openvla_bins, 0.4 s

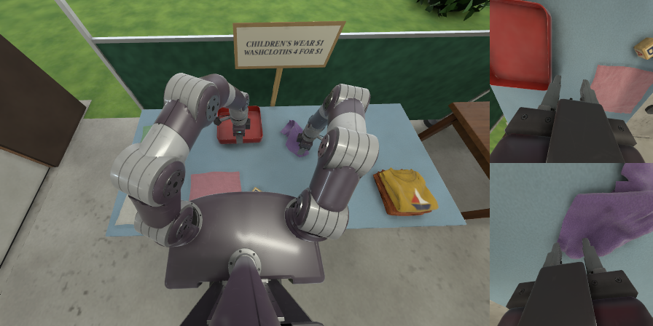R 306 -77 922, 0 41 91, 26 -88 40, 42. L -24 -123 789, 0 42 91, -1 91 -42, 40. Base. Camera 847, 0 -42 -91

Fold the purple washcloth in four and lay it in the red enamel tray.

129 133 141 128 128 128 115 128 128 128 128 128 128 107 128 128 128
